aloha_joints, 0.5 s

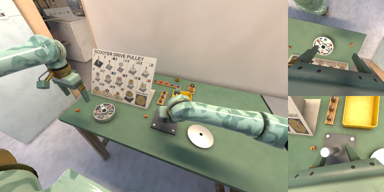R joints 83 15 -95 102 71 -87 -80, 498 33 68, 47 19 -86, 35 -94 -2, 58. L joints 124 89 -112 118 130 -115 66, 370 440 179, 1 0 -100, 2 100 1, 110. Torso joints 323. Base. Camera 148 29 522, 67 25 -70, 35 -94 0
[2.162, 1.549, -1.949, 2.057, 2.270, -1.999, 1.149, 1.00, 1.452, 0.256, -1.664, 1.784, 1.231, -1.524, -1.392, 0.52, 0.323, 0.000, 0.000, 0.000]

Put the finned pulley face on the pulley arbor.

[2.072, 1.323, -1.978, 2.317, 2.092, -1.721, 1.263, 1.00, 1.607, 0.269, -1.590, 1.853, 1.458, -1.639, -1.353, 0.52, 0.326, 0.000, 0.000, 0.000]
